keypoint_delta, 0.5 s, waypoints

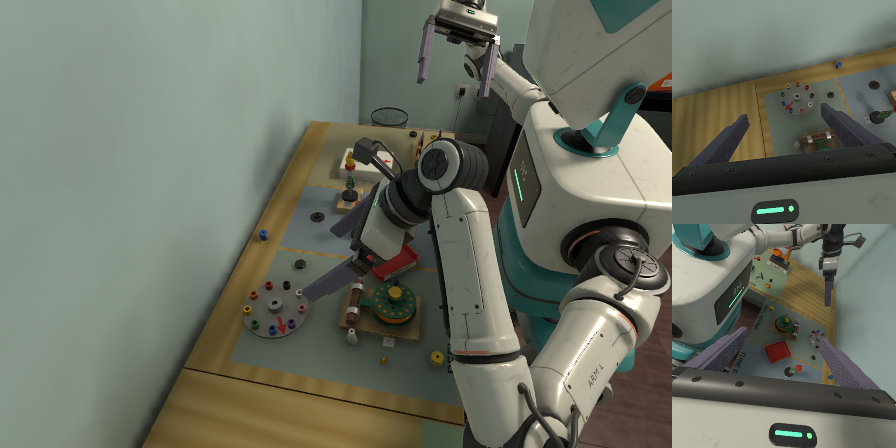R 237 334 768, -21 62 -76, -96 -28 4, 128. L -23 458 403, -58 79 18, 29 0 96, 128. Base. Camera 729, -1 69 73, 100 2 0

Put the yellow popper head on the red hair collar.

R500500500 L500500499502501504499500495 B443495591
